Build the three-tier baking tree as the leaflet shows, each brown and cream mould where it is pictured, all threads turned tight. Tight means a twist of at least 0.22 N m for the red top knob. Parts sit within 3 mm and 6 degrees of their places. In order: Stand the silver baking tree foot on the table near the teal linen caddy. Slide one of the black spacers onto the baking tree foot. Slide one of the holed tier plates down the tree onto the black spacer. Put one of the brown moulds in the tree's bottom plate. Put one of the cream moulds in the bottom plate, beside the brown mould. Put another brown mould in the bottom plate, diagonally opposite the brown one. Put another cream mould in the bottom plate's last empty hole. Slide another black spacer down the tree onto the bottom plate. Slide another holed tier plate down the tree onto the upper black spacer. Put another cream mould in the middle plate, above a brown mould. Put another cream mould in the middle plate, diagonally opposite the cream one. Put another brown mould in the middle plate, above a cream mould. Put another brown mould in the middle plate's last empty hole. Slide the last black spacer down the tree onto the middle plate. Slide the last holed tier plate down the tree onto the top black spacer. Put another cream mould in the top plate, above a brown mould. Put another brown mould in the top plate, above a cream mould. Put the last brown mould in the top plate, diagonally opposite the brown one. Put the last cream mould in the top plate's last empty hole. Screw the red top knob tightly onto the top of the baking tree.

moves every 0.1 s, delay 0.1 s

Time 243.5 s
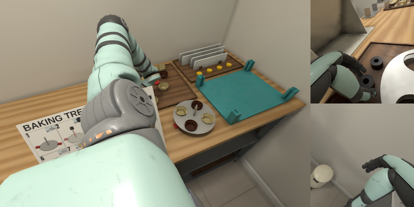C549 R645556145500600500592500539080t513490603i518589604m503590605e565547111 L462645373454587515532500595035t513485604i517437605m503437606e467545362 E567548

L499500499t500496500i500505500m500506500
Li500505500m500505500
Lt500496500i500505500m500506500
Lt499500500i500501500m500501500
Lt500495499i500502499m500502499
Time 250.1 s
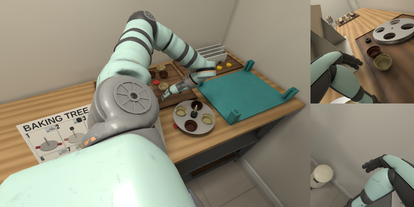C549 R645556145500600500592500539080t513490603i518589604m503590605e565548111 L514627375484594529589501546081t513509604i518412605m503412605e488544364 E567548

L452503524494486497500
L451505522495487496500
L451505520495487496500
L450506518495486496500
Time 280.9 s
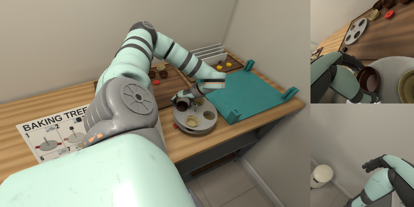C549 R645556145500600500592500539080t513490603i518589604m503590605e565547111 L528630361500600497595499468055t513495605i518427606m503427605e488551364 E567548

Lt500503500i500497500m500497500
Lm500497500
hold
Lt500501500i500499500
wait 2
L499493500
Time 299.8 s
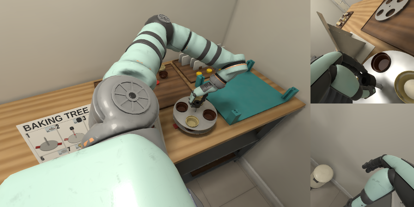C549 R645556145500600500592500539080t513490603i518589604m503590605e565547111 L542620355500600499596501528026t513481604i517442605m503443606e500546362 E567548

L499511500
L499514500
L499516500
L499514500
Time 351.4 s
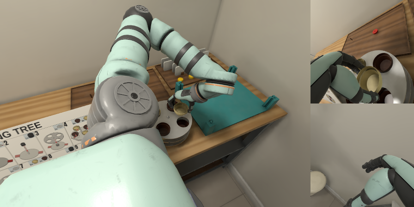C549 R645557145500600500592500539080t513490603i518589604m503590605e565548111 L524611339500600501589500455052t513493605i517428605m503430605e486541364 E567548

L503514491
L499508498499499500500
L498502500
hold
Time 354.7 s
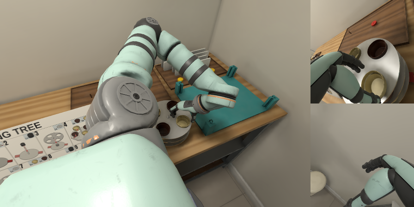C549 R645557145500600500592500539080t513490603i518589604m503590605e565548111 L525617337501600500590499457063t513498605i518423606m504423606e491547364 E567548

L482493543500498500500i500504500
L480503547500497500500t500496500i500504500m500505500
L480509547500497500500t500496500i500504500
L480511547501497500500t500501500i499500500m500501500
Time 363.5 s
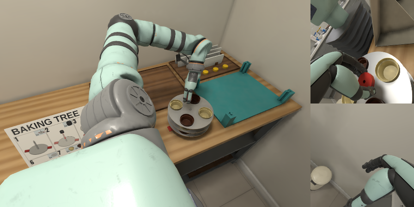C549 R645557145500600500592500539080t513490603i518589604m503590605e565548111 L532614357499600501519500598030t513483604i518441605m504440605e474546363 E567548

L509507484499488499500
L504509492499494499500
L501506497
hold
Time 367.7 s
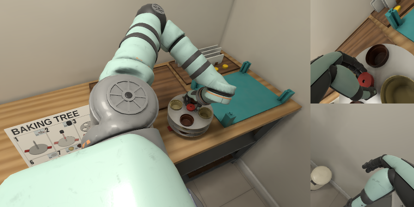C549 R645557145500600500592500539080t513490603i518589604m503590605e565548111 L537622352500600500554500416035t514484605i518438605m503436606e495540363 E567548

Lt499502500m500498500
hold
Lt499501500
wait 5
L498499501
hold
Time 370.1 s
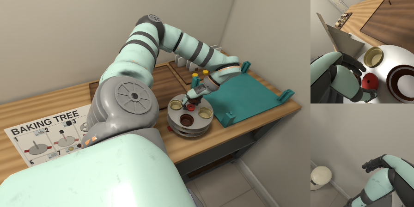C549 R645557145500600500592500539080t513490603i518589604m503590605e565548111 L536619352500600500594500535041t513487605i518434605m503434606e493547363 E567548

L498499501500447499500
L498500500500447499500
L498500500500448499500
L498499500500448499500
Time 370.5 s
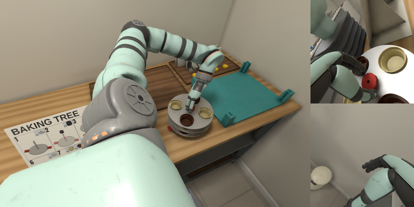C549 R645557145500600500592500539080t513490603i518589604m503590605e565548111 L535619352499600500538500592041t513487605i518434605m503434606e481550364 E567548

L499499499500451499500t500497500i500503500m500503500
L499503499500469499500t500498500i500502500m500501500
L499506500t500493499i500504499m500503499
L500505499t500496500i500503500m500504500
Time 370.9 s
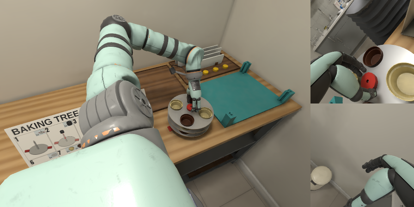C549 R645557145500600500592500539080t513490603i518589604m503590605e565548111 L536620352499600500473500596038t513486605i518436606m503435606e469546362 E567548

Lt500496500i500503500m500502500
Lt501492498i500506499m500503499
L498499500500504500500t501487497i500508498m500503498
L498499500500523500500m500503499
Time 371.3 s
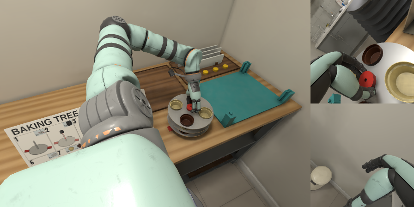C549 R645557145500600500592500539080t513490603i518589604m503590605e565548111 L536622352500600500472500596032t513483604i518438605m503438605e468547362 E567548

L499499500500543499500t501487498i499509499m500504500
L499499500500551500500t501488498
L499499499501553501500
L499499499501554500500t501490498i500508498
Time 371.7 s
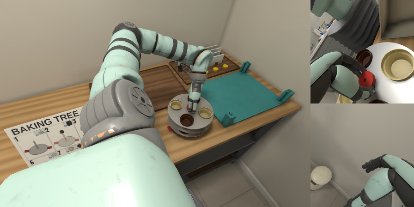C549 R645557145500600500592500539080t513490603i518589604m503590605e565548111 L536622352501600499525500597031t513482604i517439605m503439605e478552364 E567548

L498499500501554500500t501493499i500505499m501502500
L498499500501554501500t500495499i500503499m501501499
L499499500501554501500t500496500i500502500m501500500
L499499501500553500500t499497500i500501500m500499500
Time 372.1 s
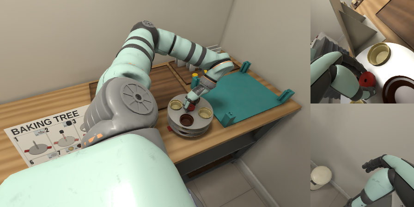C549 R645557145500600500592500539080t513490603i518589604m503590605e564548111 L535622352500600500588500548031t513483604i517439605m503439605e491550364 E567548

L499499501500553500500t499494499
L499499501501553500500t499495499
L499499500501553500500t499496499m500501500
L498499500500553501500t499495499
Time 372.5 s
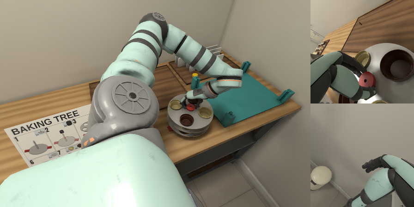C549 R645557145500600500592500539080t513490603i518589604m503590605e565548111 L536622352501600500595499468033t513483605i517439605m503438605e497544363 E567548

L498499500500549501500
L498499500500530500500t500498500i500501500m500500499
L498499500500510499500t500501500i500499500m500499500
Li500498500m500498500
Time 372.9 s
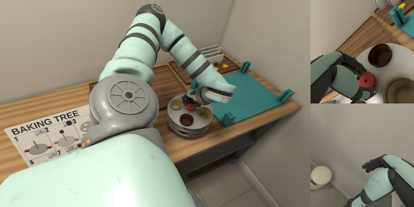C549 R645557145500600500592500539080t513490603i518589604m503590605e565548111 L536622352500600500555500416033t514484604i517439605m503438605e494540363 E567548

L499499501500500500500t499502500i500498500m500497500
Lt499503500i500497500m500496500
Li500497500
Lt500502500
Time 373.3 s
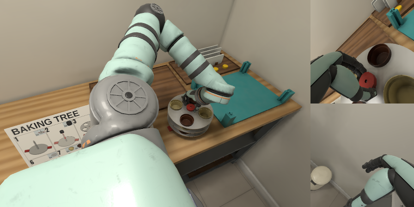C549 R645557145500600500592500539080t513490603i518589604m503590605e565548111 L536622352500600500553500415038t513486605i517436605m503435605e494540363 E567548

hold
hold
hold
L499494500
L499491500500496500500
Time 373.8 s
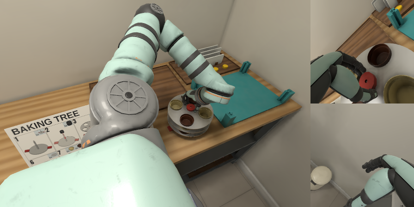C549 R645557145500600500592500539080t513490603i518589604m503590605e565548111 L536621352500600500554500416041t513488605i517434605m503434605e494540363 E567548

L499493500500477500500
L499497501500457500500
L499499501500449500500
L498499500500447500500
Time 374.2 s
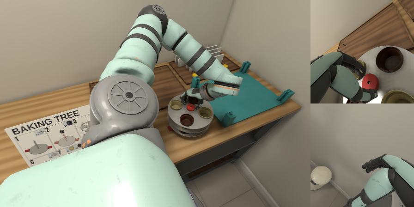C549 R645557145500600500592500539080t513490603i518589604m503590605e565548111 L536619353500600500585500447041t513488605i517434605m503434605e496540363 E567548

L498499500500447500500
L498499500500448499500
L498499500500448499500
L498499500499447500500
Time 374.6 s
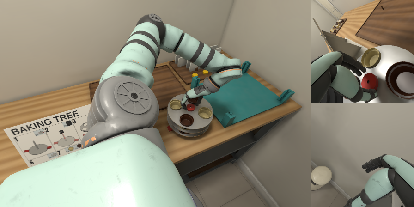C549 R645557145500600500592500539080t513490603i518589604m503590605e565548111 L535619352500600501597500525041t513488605i517434605m503434605e494546363 E567548

L498499500499447500500
L498500500500447499500
L498500500500447499500
L498499500500448499500
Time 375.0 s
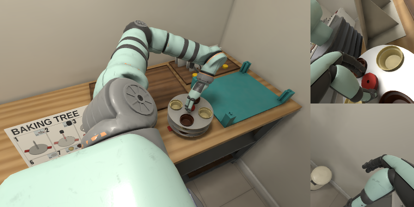C549 R645557145500600500592500539080t513490603i518589604m503590605e565548111 L535620352500600500547500588041t513488605i517434605m503434605e484551364 E567548

L498499500500448499500
L499499499500451499500t500496500i501503500m500503500
L499503499500470499500t500495500i501505500m500505500
L499506499500489499500t500499500i500501500m501500500
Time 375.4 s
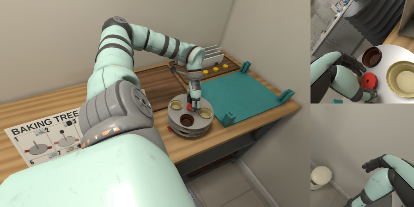C549 R645557145500600500592500539080t513490603i518589604m503590605e565548111 L536620352499600500476500597038t513486605i518436605m503435605e470547362 E567548

L500505500t500495500i500503500m500501500
Lt500490498i499506499m500503499
Lt500486497i500509498m500505499
L499499500500505500500t500490498i500508498m500503499
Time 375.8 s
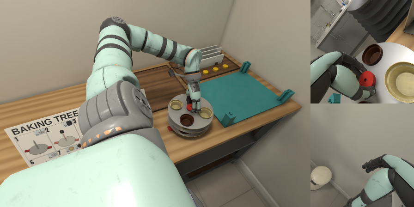C549 R645557145500600500592500539080t513490603i518589604m503590605e565548111 L536622352500600500471500596031t513482604i518438605m503438605e468547362 E567548

L499499500500523500500t500490498
L499499500500543499500t500494499i499505499m500501500
L499499500500552500500t500493499i499506499m500502500
L499499500501554500500t500492498
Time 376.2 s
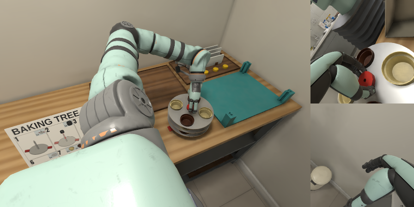C549 R645557145500600500592500539080t513490603i518589604m503590605e565548111 L536622352501600499515501599031t513481604i518439605m503438605e474551363 E567548

L499499499501554500500t500490498i500508499m501504499
L499499499501553501500i500507499
L499499499501554501500t500491498i500506499
L499499500501554500500t500492499i500505499m500502500
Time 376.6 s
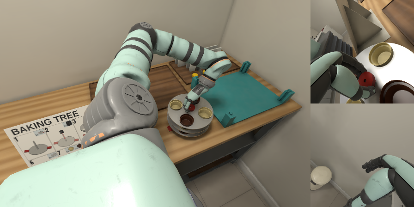C549 R645557145500600500592500539080t513490603i518589604m503590605e565548111 L535622352501600500582500557030t514482604i518440605m504439605e488552364 E567548

L499499500501554500500t499493499i500503500m500501500
L499499500501554501500t499494499
L498499500500554501500t499495499i500502500
L498499500500554500500t499496499m500500501
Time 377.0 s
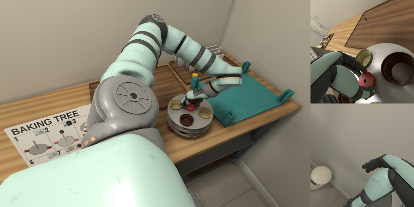C549 R645557145500600500592500539080t513490603i518589604m503590605e564548111 L536622352500600500598500479031t513483604i518440605m504439605e496546363 E567548

L498499500500553500500t499497499i500501499
L498499500500550500500t499498500i500501500m500499500
L498499500500531500500t500499500i500500501m500500499
L498499500501511500500t499500500i500499500
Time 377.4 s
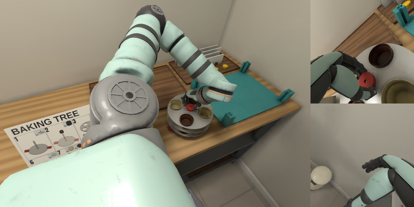C549 R645557145500600500592500539080t513490603i518589604m503590605e565548111 L536622352500600500557500418033t514484604i518440605m504438605e495540363 E567548

Lt499501500i500499500m500499500
Lt499501500i500498500m500498500
Lt499502500i500497500m500497500
Lt499503500i500496500m500497500
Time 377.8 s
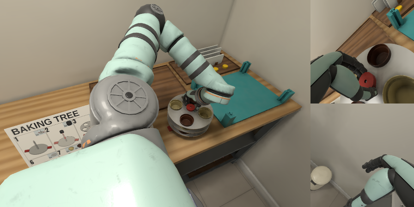C549 R645557145500600500592500539080t513490603i518589604m503590605e565548111 L536622352500600500554500416036t515486605i518438606m503437605e494540363 E567548

hold
hold
Lt499500500i500498500m500499500
Li500499500
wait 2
L499494500
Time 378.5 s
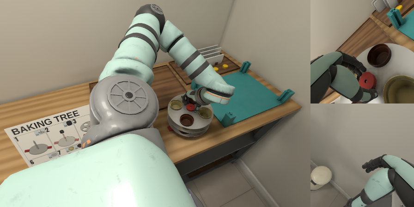C549 R645557145500600500592500539080t513490603i518589604m503590605e565548111 L536622352500600500554500416041t513488605i518434606m503434605e494540363 E567548

L499490500500496500500
L498493500499478500500
L498497500499458500500
L499499500500449500500
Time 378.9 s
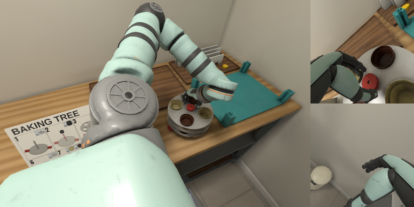C549 R645557145500600500592500539080t513490603i518589604m503590605e565548111 L536620352500600500566500425041t513488605i518434606m503434605e495539363 E567548

L500499501500447500500
L499499500500447500500
L497499500500447500500
L497499500500447500500
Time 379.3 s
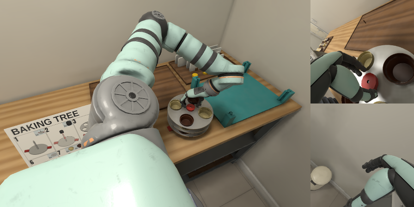C549 R645557145500600500592500539080t513490603i518589604m503590605e564548111 L536620352500600500600500495041t513488605i518434606m503434605e496545363 E567548

L498499500500448499500
L498499500500448499500
L498499500500447500500
L498500500500447499500
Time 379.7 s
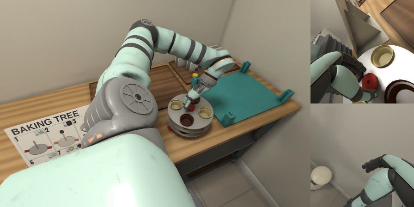C549 R645557145500600500592500539080t513490603i518589604m503590605e565548111 L535619352500600500572500569041t513488605i518434606m503434605e488550364 E567548

L499500500500448499500
L499499500500447499500
Re499500500 L498499500500451499500t500497500i500503500m500502500e467481495
L498503499500470499500i500502500m500501500
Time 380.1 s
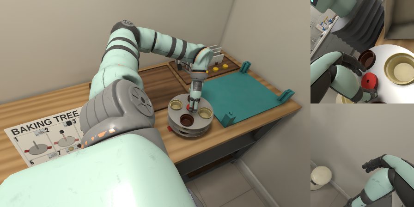C549 R645557145500600500592500539080t513490603i518589604m503590605e565548111 L536620352499600500499500600041t513488605i518434606m503434605e473549363 E567548

L499506499500490499500t500493499i499504499m500502500
L500505499t499496500i500503500m500503501
L500502500500500499500t500496500i500504500m500501500
Lt500492499i500506499m500502499
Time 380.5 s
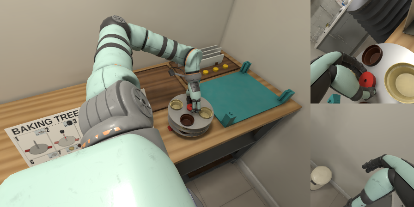C549 R645557145500600500592500539080t513490603i518589604m503590605e565547111 L536622352499600500472500596034t513483604i518437605m504436605e469547362 E567548

L499499500500504499500t501488497i499509498m500503498
L498499500500523500500
L498499500500543500500t501488497i500510498m500505499
L499499500500552500500m500505500
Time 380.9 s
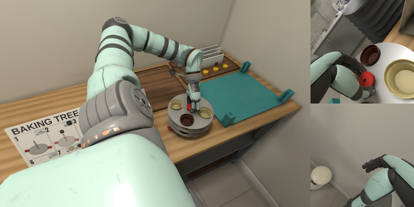C549 R645557145500600500592500539080t513490603i518589604m503590605e565547111 L536622352500600500487500599031t513481604i517439605m503437604e471549363 E567548

L500499500501554500500
L499498500501554500500
L498498500501553501500
L499499500501553501500t500489498i499508499m500503499
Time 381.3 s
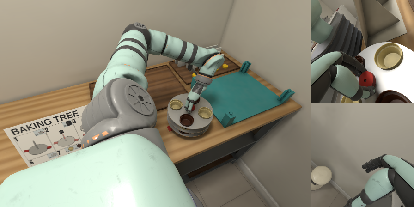C549 R645557145500600500592500539080t513490603i518589604m503590605e564547111 L535622352501600499562500579031t513482604i518439605m503438605e485552364 E567548

L499499500501554500500t500490498i500506499m500502499
L499499500501554500500t500492499m500501500
L499499500501554500500t500493499i500505499
L499499501500554500500t499494499i500504499
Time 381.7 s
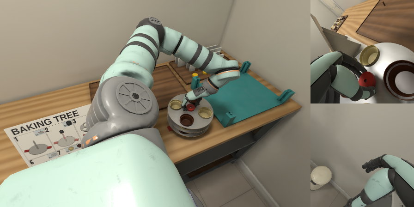C549 R645557145500600500592500539080t513490603i518589604m503590605e564547111 L535622352501600500600500509031t514483604i518439605m503439605e495548363 E567548

L499499501500553501500m501500500
L499499500501553500500t499494499i500503500
L499499500500549500500t500496500i500502500
L498499500500530500500t500499500i500501500m499500500
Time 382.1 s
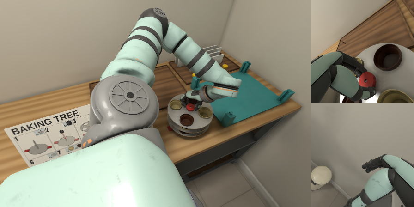C549 R645557145500600500592500539080t513490603i518589604m503590605e564547111 L536622352500600500574500433032t513483604i518439605m504438605e496541363 E567548

L498499501t500501500i500500499m499500500
L499499501500501500500t500501500i500499500m499499500
Lt499502500i500498500m500498500
Lt500502500i500497500m500497500
